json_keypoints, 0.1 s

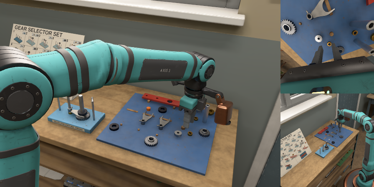R 515 -458 71, 0 1 -100, 86 -51 0, 29. Base. Camera -205 -327 619, 85 6 -52, 9 -100 3
{"arm": {"points": [514.7, -459.0, 190.8, 494.0, -445.7, 70.8, 536.2, -471.0, 70.8]}, "base": [0.0, 0.0, 0.000]}

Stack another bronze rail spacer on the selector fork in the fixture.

{"arm": {"points": [517.7, -474.4, 177.1, 497.3, -461.7, 57.0, 539.3, -487.3, 57.3]}, "base": [0.1, 0.0, 0.000]}
